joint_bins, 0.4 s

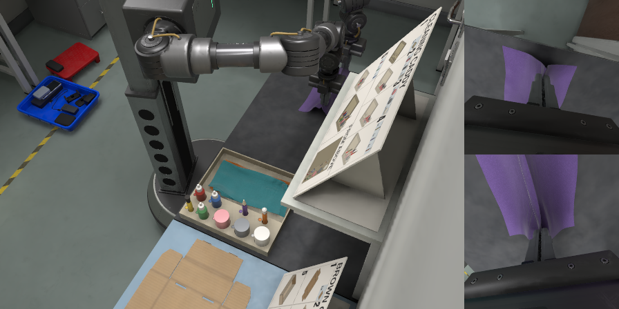R joints 94 -1 -116 82 -65 7 -80, 524 -19 70, 0 1 -100, 96 -28 0, 2. L joints 92 16 -114 79 -67 6 46, 582 172 70, 0 0 -100, 96 -29 0, 2. Torso joints 753. Base. Camera 526 -1145 1253, -18 58 -80, 98 20 -8

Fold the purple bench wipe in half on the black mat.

138 131 139 150 119 129 145 3 139 140 136 157 118 126 143 3 128 128 128 128
